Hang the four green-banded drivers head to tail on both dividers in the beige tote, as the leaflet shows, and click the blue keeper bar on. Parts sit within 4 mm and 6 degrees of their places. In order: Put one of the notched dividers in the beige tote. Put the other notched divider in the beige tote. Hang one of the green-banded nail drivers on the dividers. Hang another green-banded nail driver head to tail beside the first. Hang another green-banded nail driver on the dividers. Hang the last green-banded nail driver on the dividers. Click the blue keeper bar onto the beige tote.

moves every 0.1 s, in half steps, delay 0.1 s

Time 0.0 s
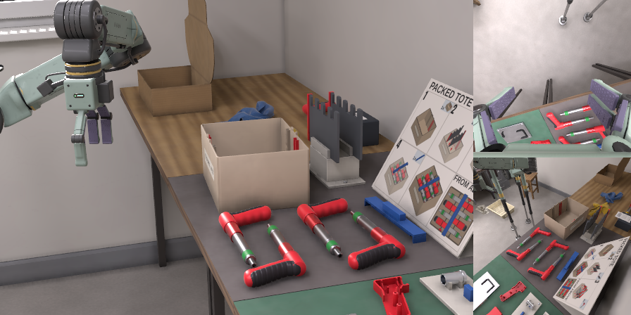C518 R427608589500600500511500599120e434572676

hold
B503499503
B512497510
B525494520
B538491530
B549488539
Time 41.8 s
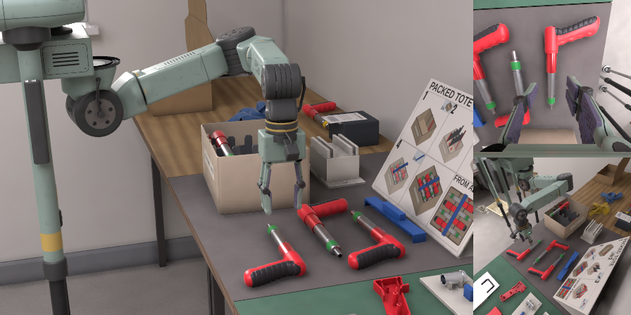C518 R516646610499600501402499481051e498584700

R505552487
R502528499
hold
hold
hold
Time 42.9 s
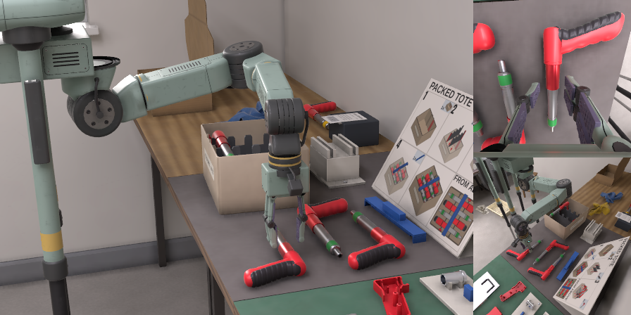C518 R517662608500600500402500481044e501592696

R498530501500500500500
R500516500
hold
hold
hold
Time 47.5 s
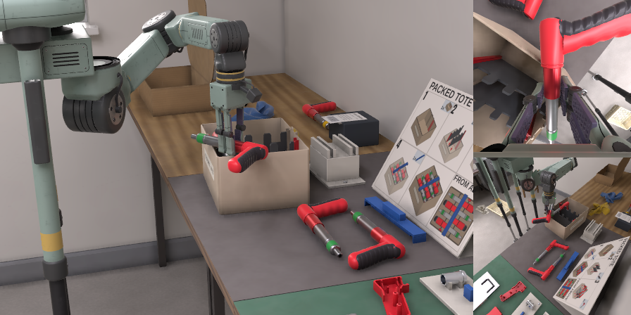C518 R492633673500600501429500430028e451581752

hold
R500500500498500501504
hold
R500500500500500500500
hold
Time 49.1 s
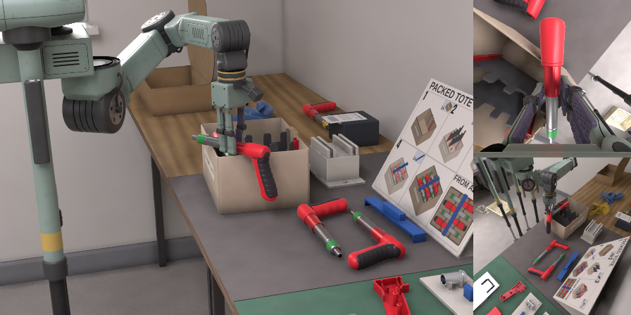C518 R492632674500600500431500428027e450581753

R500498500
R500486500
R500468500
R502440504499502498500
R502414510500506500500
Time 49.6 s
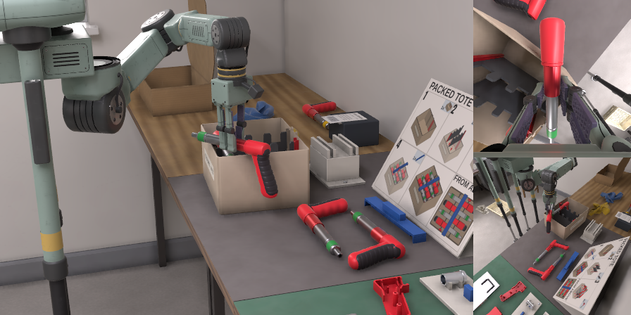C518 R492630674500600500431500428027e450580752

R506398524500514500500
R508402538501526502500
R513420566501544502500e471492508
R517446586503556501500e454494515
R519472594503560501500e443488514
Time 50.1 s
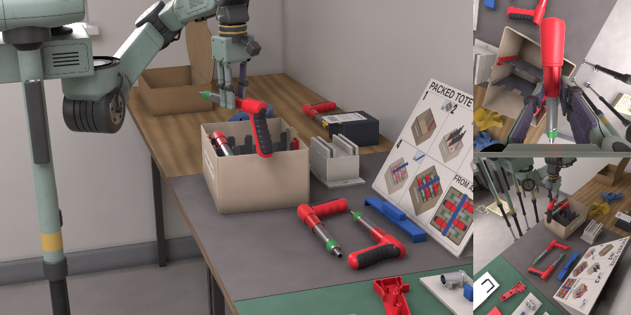C518 R494607682499600500417499444027e446575752

R516488589503558501500e445496515
R510504559502538499500e464502511
R507510532502520499500e479500507
R504508514502510499500e483490501
R501504506e486488497
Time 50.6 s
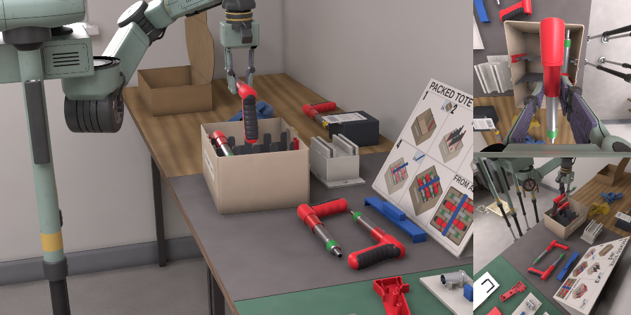C518 R498604701499600502402499481027e435575756

Re490492498
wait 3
R500498500
hold
hold
R500512500502502499500
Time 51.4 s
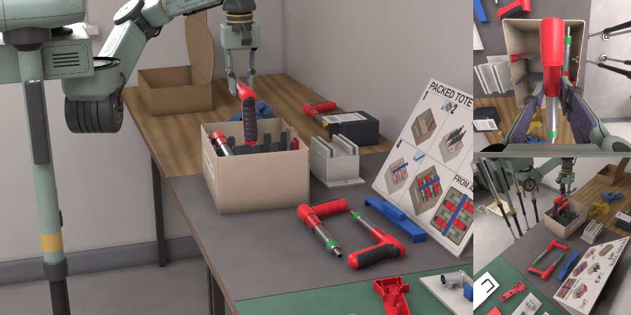C518 R498605702500600502401500483027e433573755

R502530499501502497500
R502558499
R500580500
R500596500
R499596498
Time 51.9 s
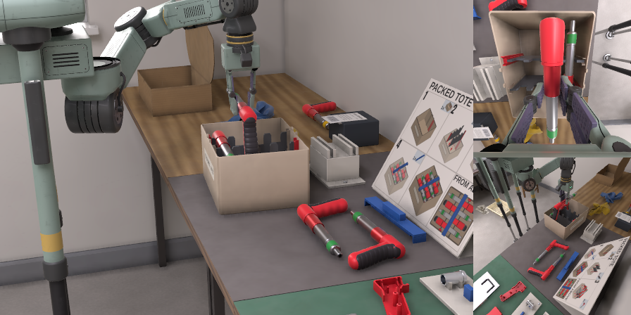C518 R498623701501600503401501484027e432581759

R499580498
R498564501
R498544501
R499530498
R500520500
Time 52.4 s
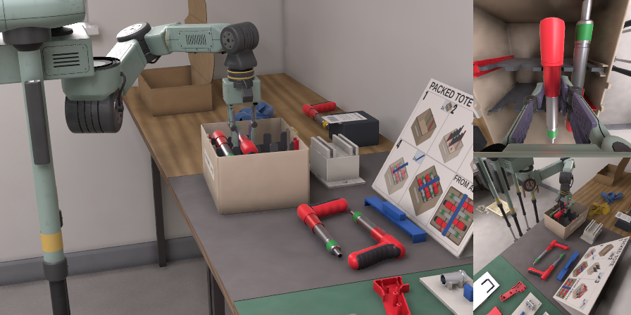C518 R498639701501600502401501484027e432589761

R500516500
R500508500
R500502500
hold
hold
R500498500
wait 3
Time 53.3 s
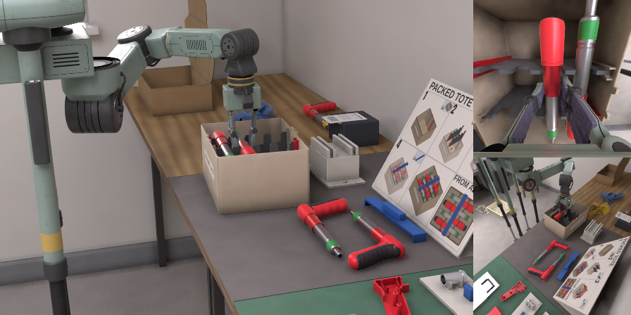C518 R498642701501600503401501484027e432590761

R500500500500500500510
R500500500500500500504
hold
hold
hold
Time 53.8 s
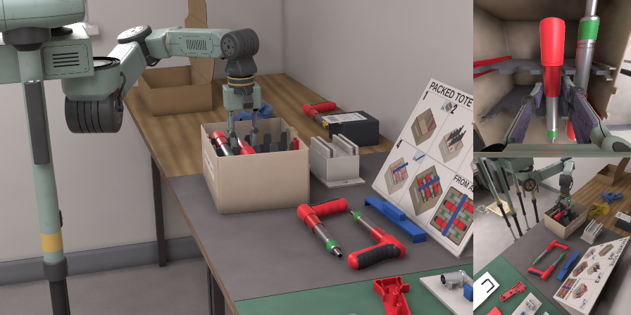C518 R498642701501600503401501484031e432590761

hold
R500484500
R500464500
R499432498
R502414490500500500504
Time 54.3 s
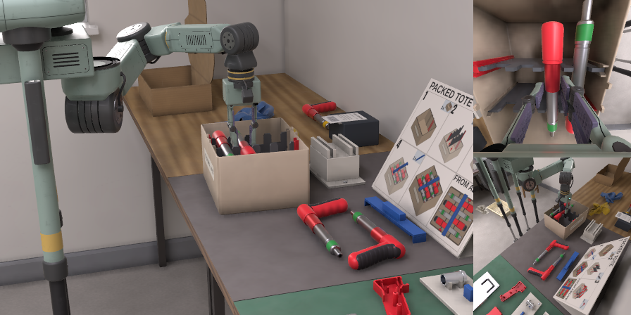C518 R498636701501600502401501484031e432589761

R526434454
R550472413500498500507
R565498387498496501500
R564504385498496501505
R563506384
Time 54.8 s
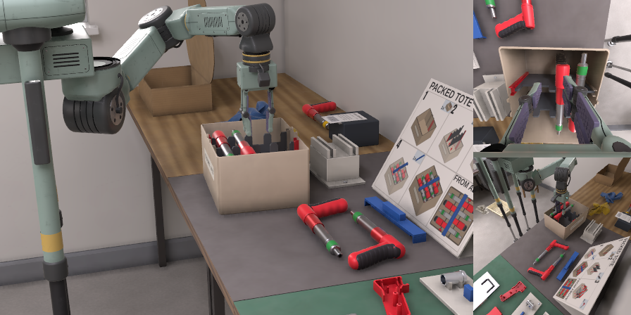C518 R508626683500600502402500482039e448578752

R565508383499498498505
R565510383497496499500
R564510385497496499504
R561524389
R558540397497498499500
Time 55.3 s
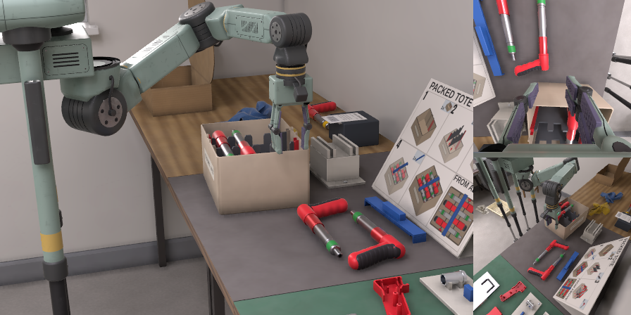C518 R525628653499600501402500479050e476574731

R546564419
R535580439498498496500
R522592460498498496500
R513590479
R506574493
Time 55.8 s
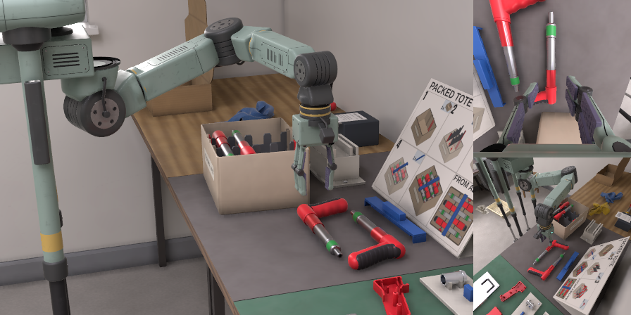C518 R535648635500600500403500478050e492583714

R501552497
R499526498
hold
hold
hold
hold
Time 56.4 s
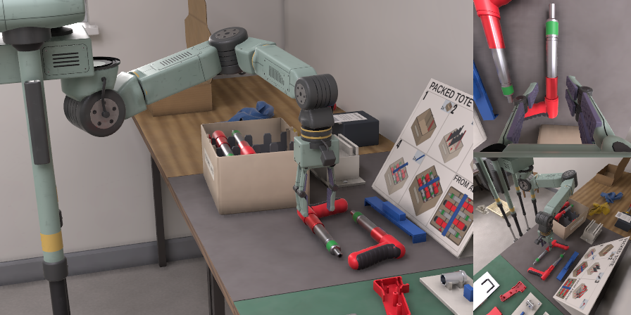C518 R535656635500600500403500478050e493587714

R500516500
R500532500500500500494
R500546500
R503550501500500500490
R501542502
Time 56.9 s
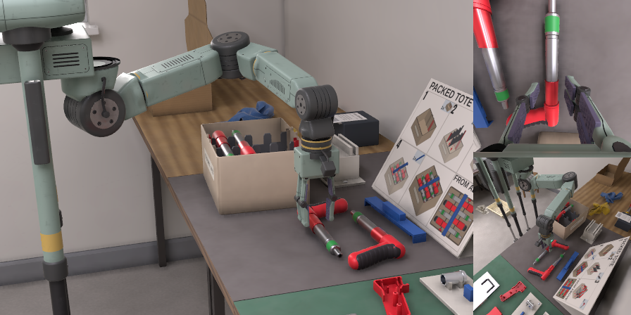C518 R535663635500600500403500478042e493589714

R500530500
hold
R500504500
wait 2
R500500500500500500460
hold
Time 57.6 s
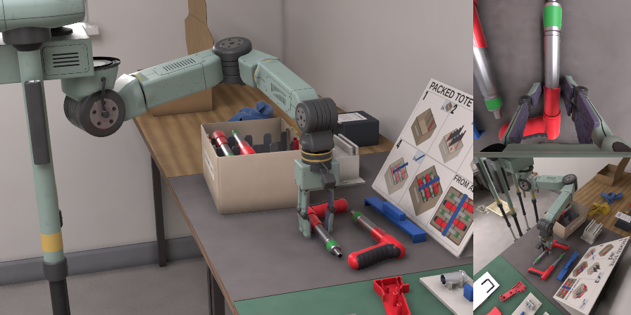C518 R535668635500600500403500478040e494593714

hold
hold
hold
hold
hold
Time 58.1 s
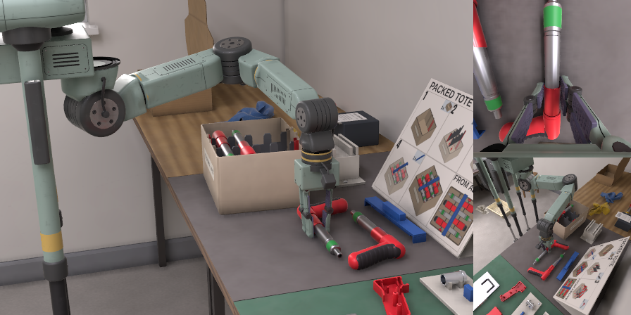C518 R535668635500600500403500478027e494593714

hold
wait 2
R500484500
R500464500
R500430500
R501400502
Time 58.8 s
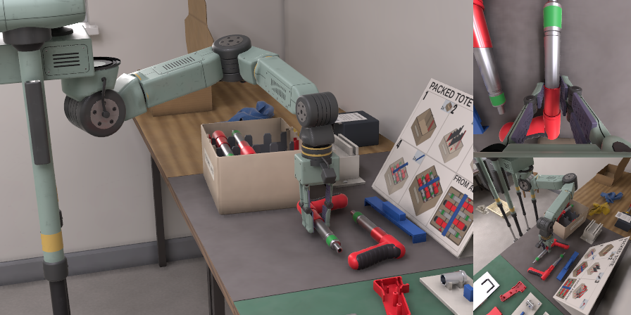C518 R535661635500600500403500478027e493589714

R500382504
R498380510
R494384527500496500500
R491394550500492500500
R484420579500486500500e459490557
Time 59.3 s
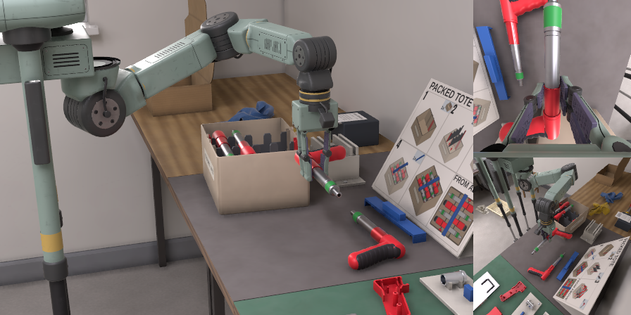C518 R534634639500600500403500476027e489578716

R480444605500484500500e452510575
R478472621501482502500e439512585
R476490626501480502500
R474500627500478500500
R473502629500480500500
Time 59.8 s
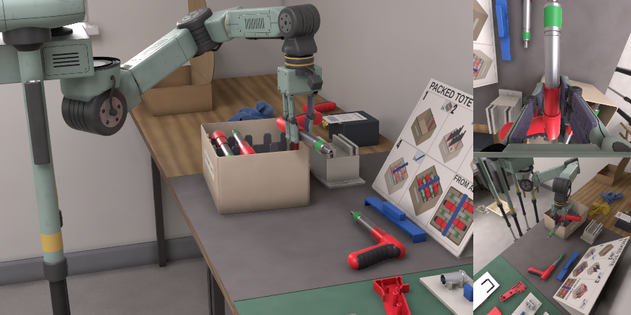C518 R529624668500600499408500461027e474577735

R473502629501480502500
R475500628501480502500e410496554
R475500628502478499500e410494545
R474500627502480499500e415506541
R474502627500480500500e420516537
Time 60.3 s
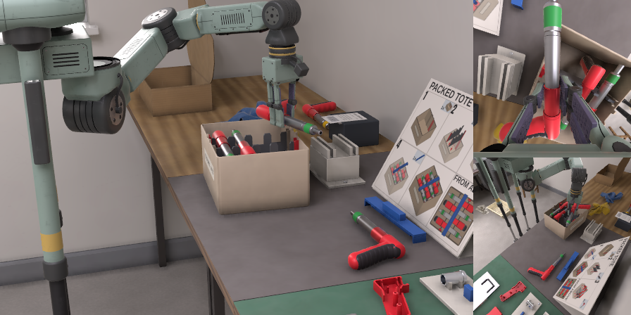C518 R522625702501600499417500444027e450579752

R476504621500480500500e429510526
R476506617503482501500e435510521
R480506600503484501500
R486510569502488499500
R493510540
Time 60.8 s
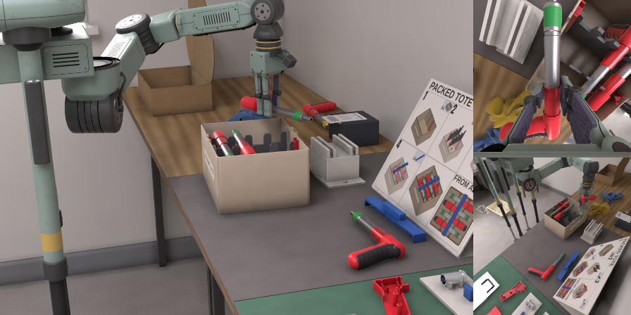C518 R516627732501600499427500431027e432583759

R498508516500498500500
R499504507
R499500503
R500496500502500499500
R500496500
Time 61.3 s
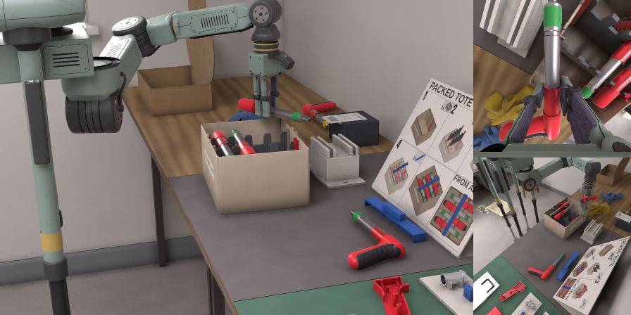C518 R515629735501600499429500430027e429584760

hold
hold
R500506500
R500514500
R500518500
R499516498500500500510
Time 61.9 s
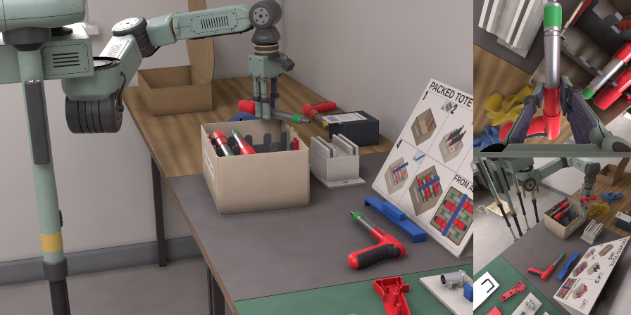C518 R515631735501600499428500430027e429585760

R499508498500498500505
hold
hold
R500500500500500500504
hold
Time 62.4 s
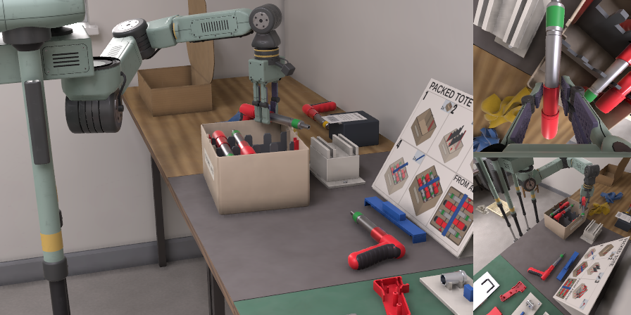C518 R515633735501600499429500430032e429586761

hold
hold
hold
hold
hold
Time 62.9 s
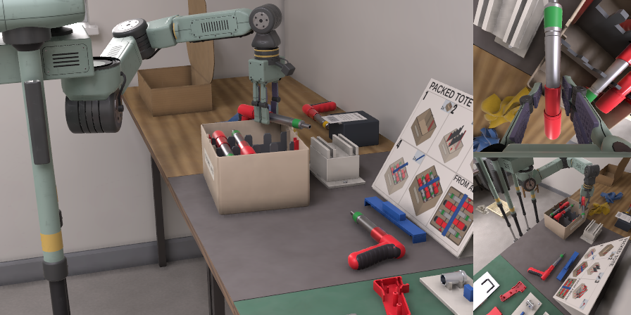C518 R515633735501600499429500430036e429586761

hold
hold
hold
hold
hold
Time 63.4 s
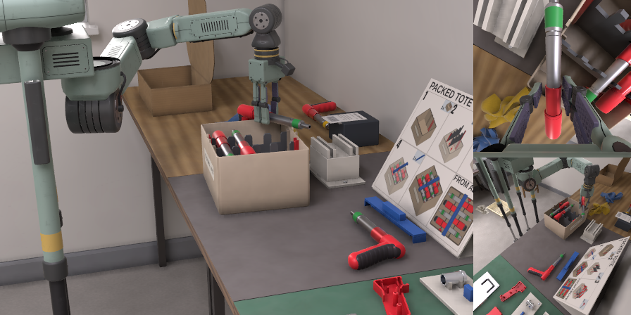C518 R515633735501600499429500430036e429586761

hold
hold
hold
R499498498501500502495
R498496494503498501464
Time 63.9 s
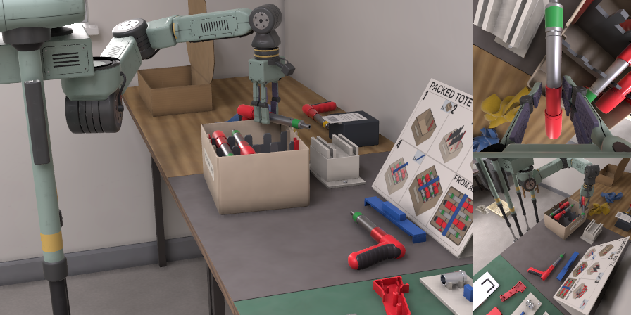C518 R515633735501600499429500430036e429586761

hold
hold
hold
R502498499
R502486499
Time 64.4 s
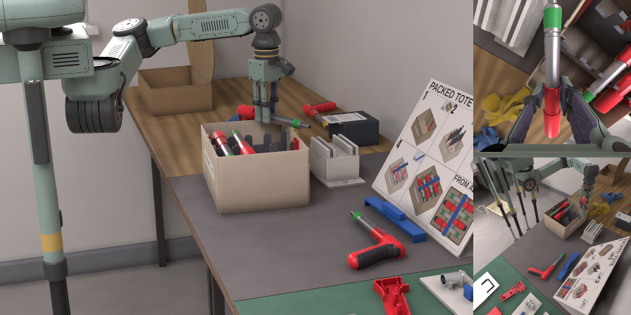C518 R515632734500600500430500429027e429585760

R500468500
R498438496500502500500
R498412490500506500500
R496400476500514500500
R492398460500526500500
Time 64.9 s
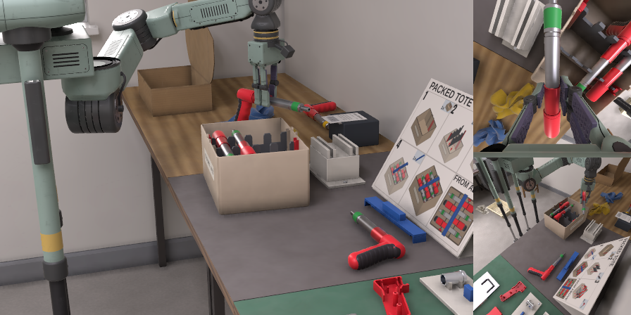C518 R515618733500600500428500431027e430580759

R486420436500542500500
R481444415498556501500
R481470406498560501500
R482490412498556501500
R487504440498538501500
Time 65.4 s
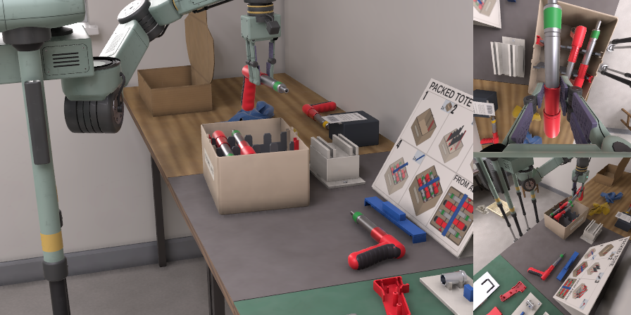C518 R511603713500600499405500469027e435573755

R493510468498520501500
R496508486498508501500
R498506494498504501500
hold
hold
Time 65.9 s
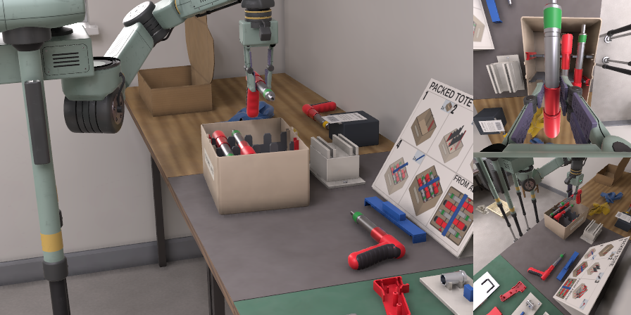C518 R509605707500600498401499483027e439575755

hold
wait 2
R500512500501500497500
R498530501500502496500
R498558501
R498580501499500498500
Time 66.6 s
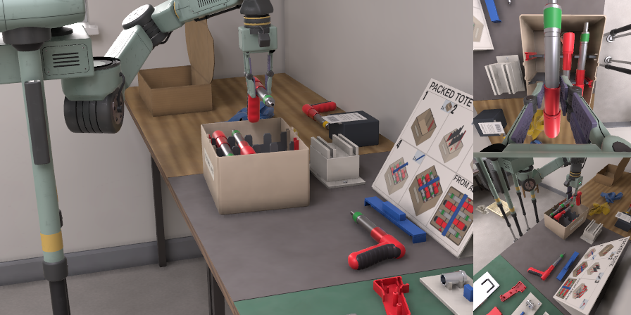C518 R509612707502600498401501484027e437579757

R500594500
R500596500
R500584500
R498568501
R498546501
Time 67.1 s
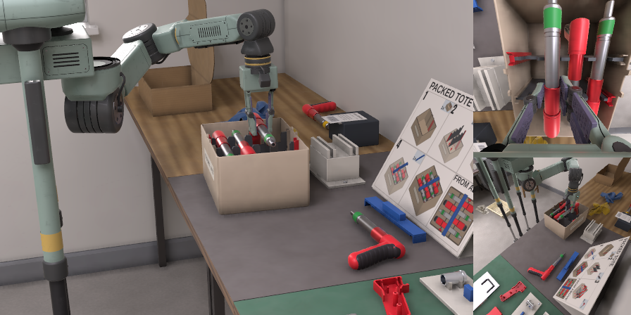C518 R509634707502600498401502484027e436589760

R500528500
R500520500
R500516500
R500510500
hold
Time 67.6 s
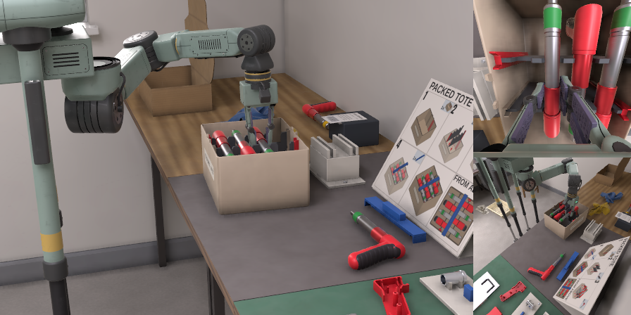C518 R509642707502600498401502484027e435594761

hold
R500500500500500500510
R500500500500500500504
hold
hold
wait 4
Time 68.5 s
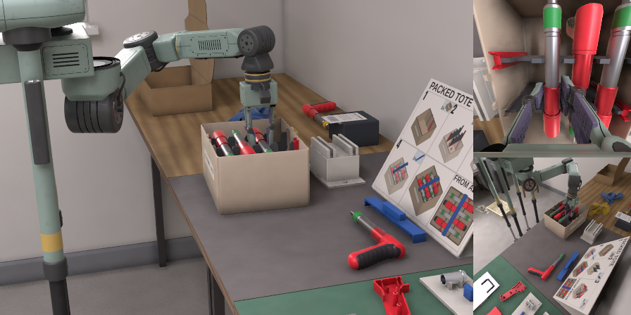C518 R509642707502600498401502484031e436594761

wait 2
R500484500
R500464500
R500434500
R505414491500500500503
R529434457
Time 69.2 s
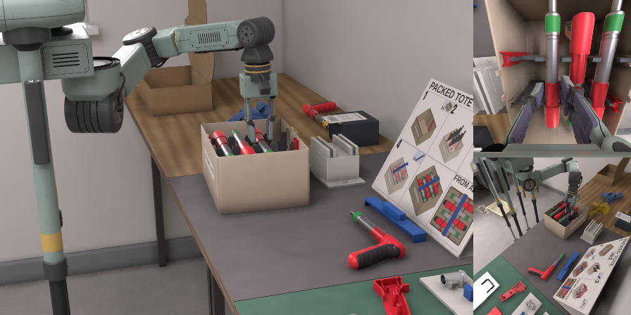C518 R509634707502600498401502484031e436590760

R554468418503498501506
R571494396
R575502390501496502503
R573506392500496500500
R575506390500496500503
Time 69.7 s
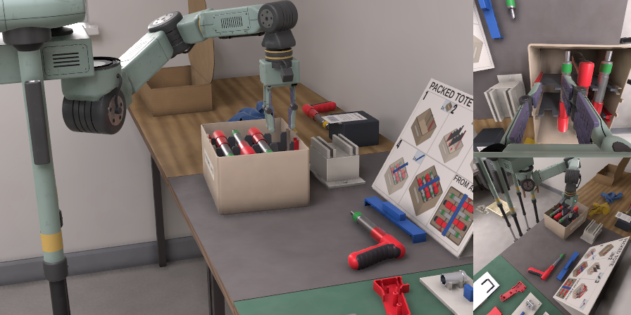C518 R522625687501600499402501482039e457581749

R575506390
R575506390499496498503
R575506390
R572506393501496497503
R575508390
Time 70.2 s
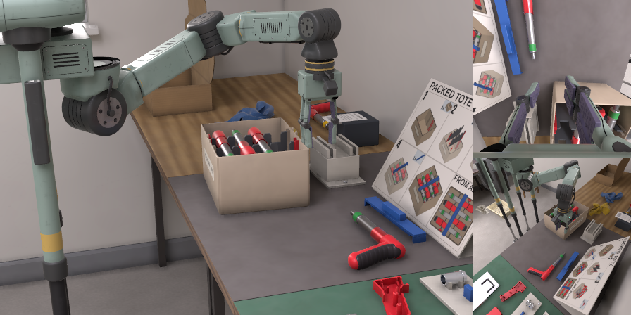C518 R542626658500600499402500479045e482578726

R574512394500498500500
R569524401500498500500
R563542408501496497504
R553564425
R540580446499498498500
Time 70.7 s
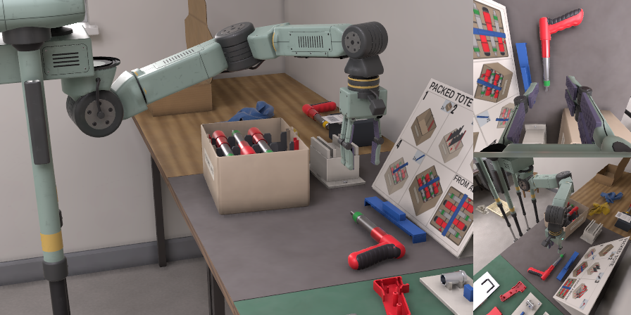C518 R560631631499600500403499476051e498582696

R526592465
R514590483
R507572495
R502550499
R500526500
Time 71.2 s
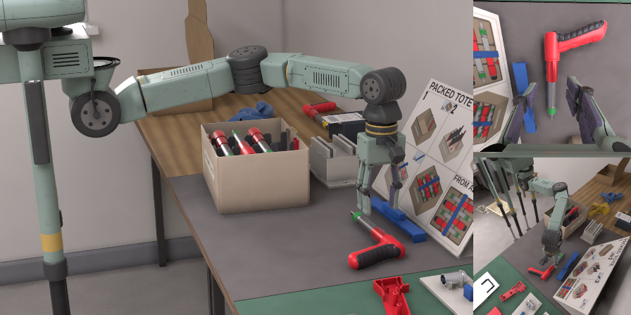C518 R566652622499600500403499475052e503593687

hold
hold
hold
hold
R500516500500500500497
R501532502500500500492
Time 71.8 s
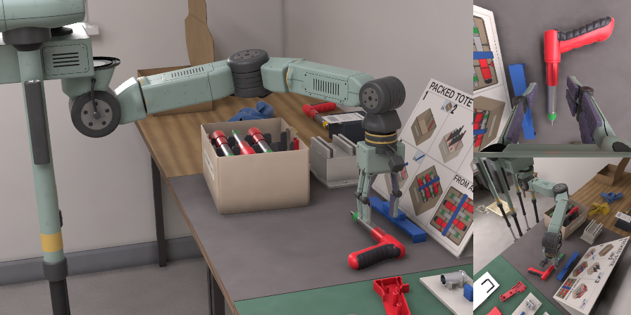C518 R566656622500600500403500476052e503595687

R501546502
R500550500500500500492
R500542500
R500530500
R500514500
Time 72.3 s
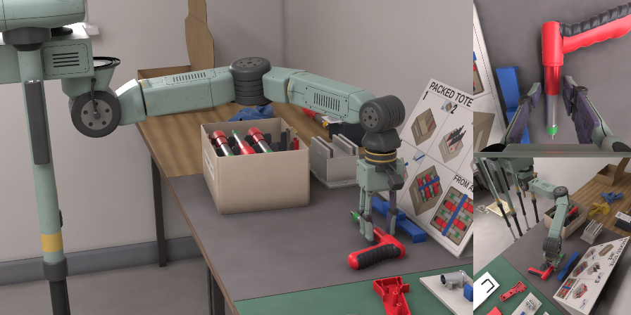C518 R566666622500600500403500476039e504600688

hold
hold
R500500500500500500460
hold
hold
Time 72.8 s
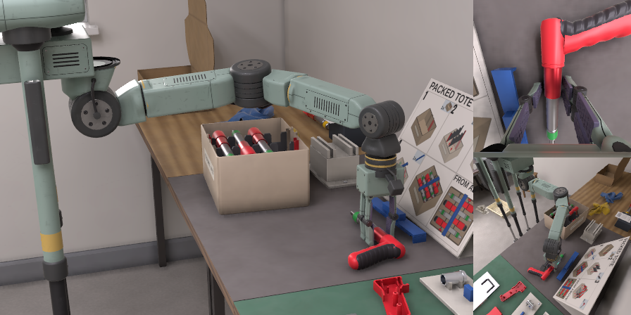C518 R566668622500600500403500476035e504601688

hold
hold
hold
hold
hold
R500484500
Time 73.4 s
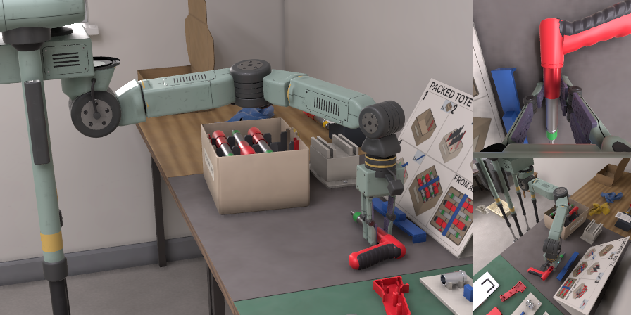C518 R566668622500600500403500476027e504601688

R500464500
R500430500
R498402501
R495388504
R486386508500498500500
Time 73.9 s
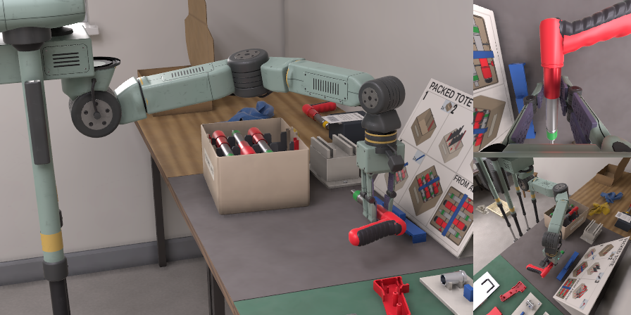C518 R566653623500600500403500476027e503595688

R468390522500492500500
R448402535500488500500
R425426549501486502500
R407450562501482502500
R397474570501480502500
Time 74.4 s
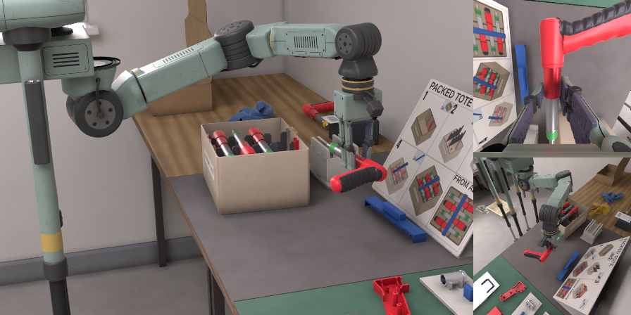C518 R553629631501600500406501467027e497580698

R394488574499478503500
R393496574500478504500
R390498573500478504500
R393498570500478504500e438512588
R394496572501478502500e437526586
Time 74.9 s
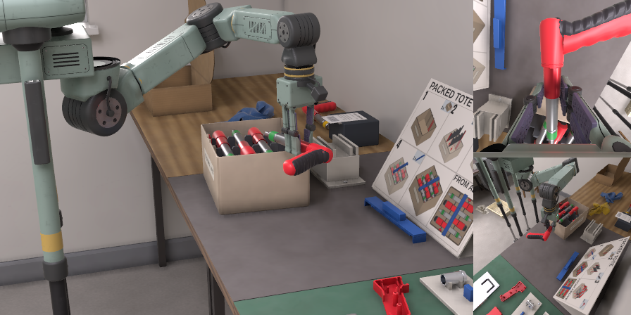C518 R525626650501600500414501449027e481573725

R394496574501478502500
R399498569499478503500
R403502563500480504500
R417506555500484504500
R443510540501488502500
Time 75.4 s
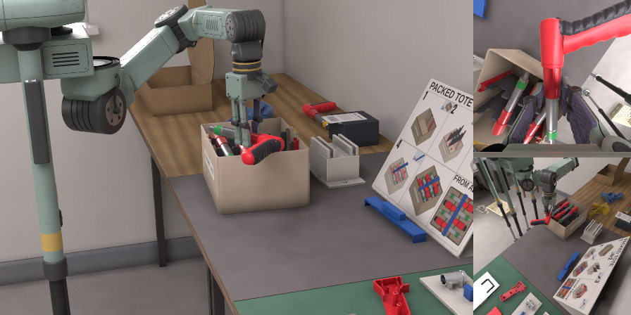C518 R499626668501600501425501434027e460577746

R466510523501492502500
R484506509
R491504504
hold
hold
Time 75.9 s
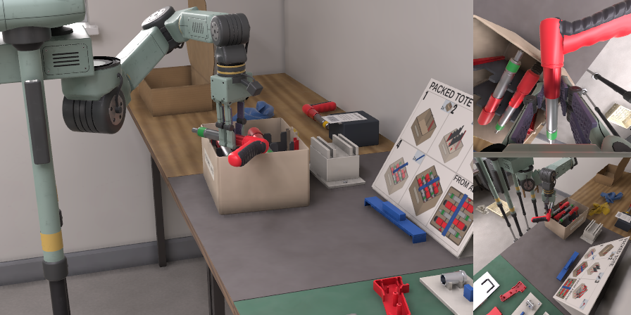C518 R492629673500600501428501430027e451578751

hold
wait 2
R498506501498498501500
R496514502
R496518502
R498518501500500500510
